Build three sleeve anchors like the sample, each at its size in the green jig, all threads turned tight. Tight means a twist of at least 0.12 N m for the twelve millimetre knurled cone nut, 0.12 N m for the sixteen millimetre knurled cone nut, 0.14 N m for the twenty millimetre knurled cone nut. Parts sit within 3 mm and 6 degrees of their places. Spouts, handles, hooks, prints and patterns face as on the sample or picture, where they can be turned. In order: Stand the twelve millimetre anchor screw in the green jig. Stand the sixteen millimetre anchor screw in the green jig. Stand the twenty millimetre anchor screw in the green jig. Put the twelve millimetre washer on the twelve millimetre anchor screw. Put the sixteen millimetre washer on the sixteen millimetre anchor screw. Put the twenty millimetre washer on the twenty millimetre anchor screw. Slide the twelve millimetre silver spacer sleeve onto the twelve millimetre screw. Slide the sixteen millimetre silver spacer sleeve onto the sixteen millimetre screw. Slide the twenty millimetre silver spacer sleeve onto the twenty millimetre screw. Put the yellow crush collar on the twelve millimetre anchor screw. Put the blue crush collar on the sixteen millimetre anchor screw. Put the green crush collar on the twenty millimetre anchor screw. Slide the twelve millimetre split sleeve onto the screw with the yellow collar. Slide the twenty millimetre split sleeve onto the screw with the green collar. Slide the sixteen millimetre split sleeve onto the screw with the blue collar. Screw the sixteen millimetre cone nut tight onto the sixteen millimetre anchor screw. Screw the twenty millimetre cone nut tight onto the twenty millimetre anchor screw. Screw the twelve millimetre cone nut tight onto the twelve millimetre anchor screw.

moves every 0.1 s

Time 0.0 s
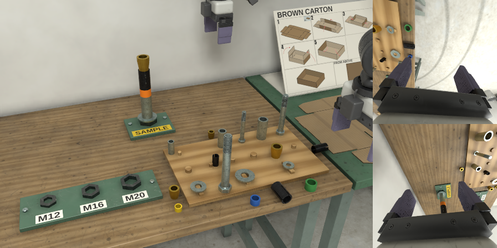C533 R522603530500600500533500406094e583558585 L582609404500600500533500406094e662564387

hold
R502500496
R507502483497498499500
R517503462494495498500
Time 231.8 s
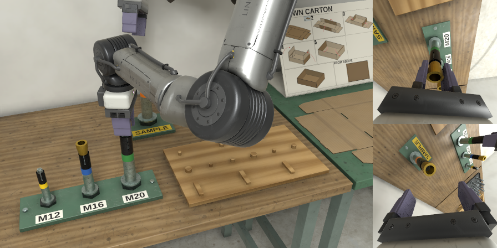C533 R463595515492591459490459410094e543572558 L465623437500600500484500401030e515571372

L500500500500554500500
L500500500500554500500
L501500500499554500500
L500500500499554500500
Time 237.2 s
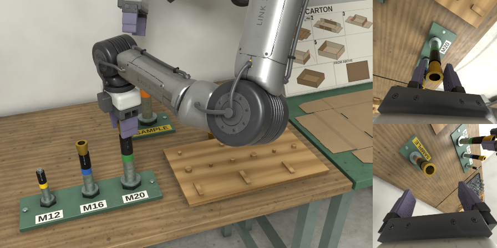C533 R463595515492591459490459410094e543571558 L465624437500600500564500423040e526579383

L500500500500446500500
L500500500499446500500
L500500501499446500500
L500500501500446500500
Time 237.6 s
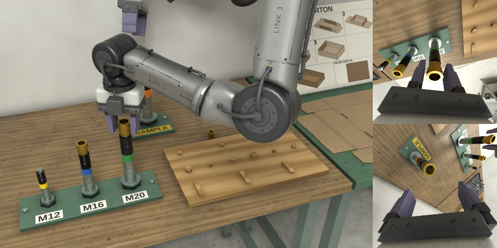C533 R463595515492591459490459410094e543571558 L465623437500600500600500494040e537586399

L500501500500446500500e518508542
L500500500500447500500
L499500500499447501500
L499500501499450501500e512499555
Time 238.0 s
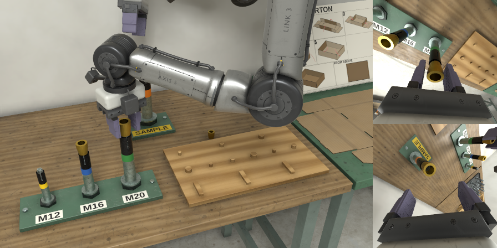C533 R463595515492591459490459410094e543572558 L465624436500600500573500568040e544589418

L500500501500468500500
hold
hold
L499499500499501500481
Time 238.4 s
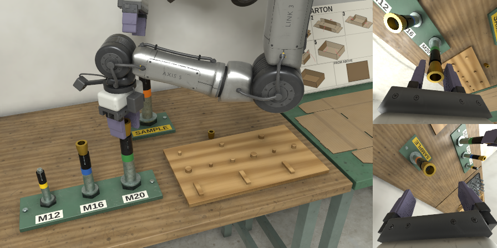C533 R463595515492591459490459410094e543571558 L465624436500600500551500586040e546588428

hold
hold
hold
hold
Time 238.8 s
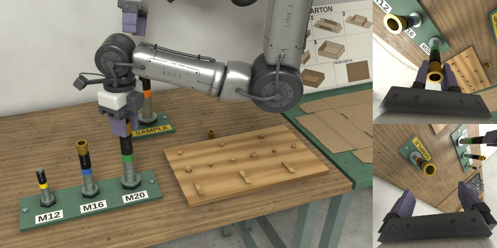C533 R463595515492591459490459410094e543571558 L465624437501600500551500586029e545588428

hold
L500500500500504501500
L500500500500522501500
L499500500500542500500
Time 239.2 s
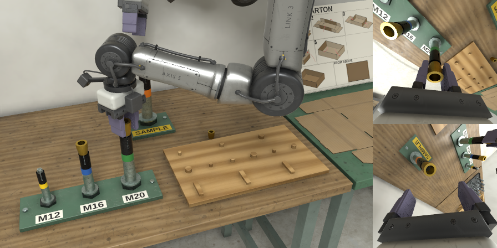C533 R463595515492591459490459410094e543571558 L465624437500600500562500578029e545588425

L499500499500552500500
L500500500500555500500
L500500500500555500500e485495453
L500500500500554500500
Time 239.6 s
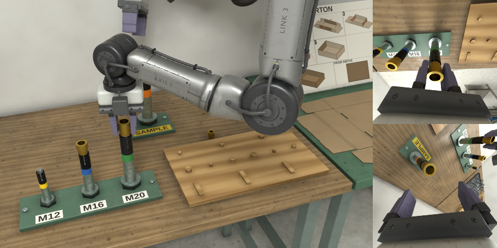C533 R463595515492591459490459410094e543571558 L465624437500600499600500499029e540587406

L500500500500554500500
L500500500501554500500e477488459
L500500500500554499500
L500500500500554500500
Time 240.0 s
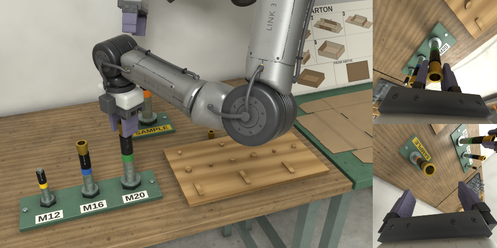C533 R463595515492591459490458410094e543572558 L465624437500600500568500427029e531583389

L500500500500554500500
L500500500500554500500
L500500500500554500500
L500500500500553500500
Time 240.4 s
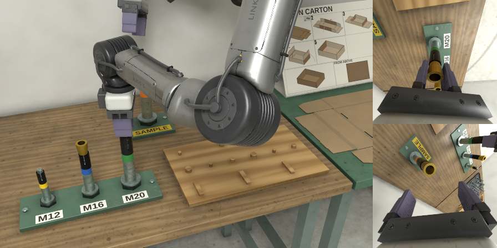C533 R463595515492591459490459410094e543571558 L465624437500600500494500400029e520575376

L500500500500553500500
L500500500499554500500
L500500500499555500500
L500500500500554500500
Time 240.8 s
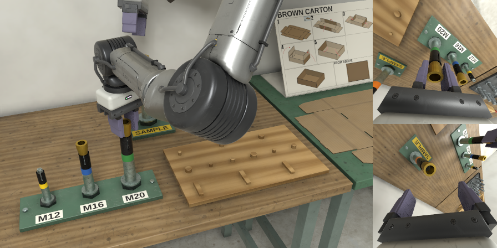C533 R463595515492591459490459410094e543571558 L465624437500600500431500428029e509566369

L500499500500554500500
L500499500500554500500
L500499500500554500500
L500499500500554500500
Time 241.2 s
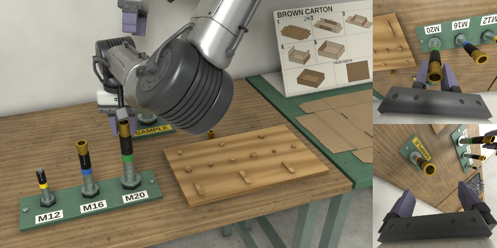C533 R463595515492591459490459410094e543571558 L465624437500600500400500500029e501559366

L500499500500554500500
L500499500500555500500
L500499499500555500500
L500499500500555500500
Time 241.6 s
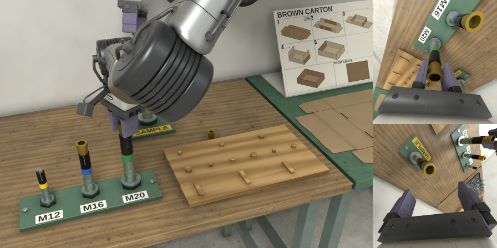C533 R463595515492591459490459410094e543571558 L465624437500600500439500579030e494553364

L500500500500555500500
L500500500500555500500
L500500500500556500500
L500500500500555500500
